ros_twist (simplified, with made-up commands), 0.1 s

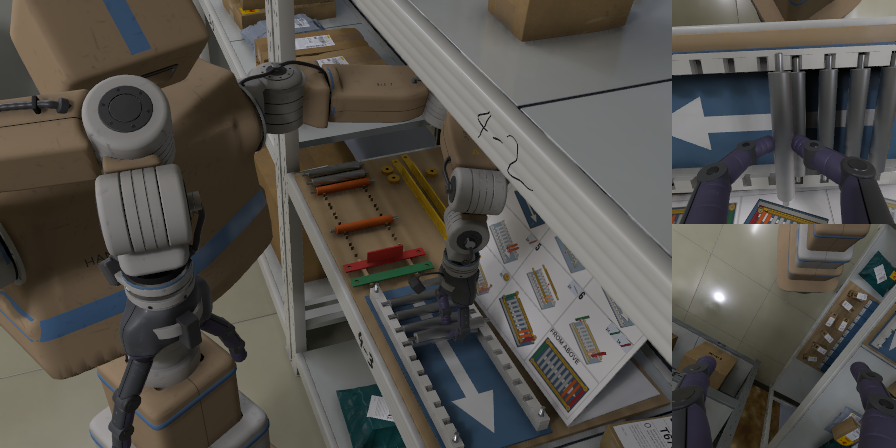R 368 -180 453, 0 0 -100, 0 100 0, 126, tips 0 -74 146, 0 74 147. L 345 380 79, -1 0 -100, -87 49 1, 13, tips 0 14 145, 0 -15 146. Base. Camera 783 -410 1046, -52 57 -64, 74 67 0

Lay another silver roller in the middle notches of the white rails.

right_twist: {linear: {x: -0.002, y: 0.004, z: 0.001}, angular: {x: 0.00, y: 0.00, z: 0.00}}
right_gripper: {position: 0.126}
right_thumb: {thumb_x: 0.000, thumb_y: 0.000, thumb_z: 0.000}
right_index: {index_x: 0.000, index_y: 0.000, index_z: 0.000}
left_twist: {linear: {x: 0.040, y: -0.019, z: -0.051}, angular: {x: 0.00, y: 0.00, z: 0.00}}
left_gripper: {position: 0.000}
left_thumb: {thumb_x: 0.000, thumb_y: 0.000, thumb_z: 0.000}
left_index: {index_x: 0.000, index_y: 0.000, index_z: 0.000}
cmd_vel: {linear: {x: 0.000, y: 0.000}, angular: {z: 0.00}}
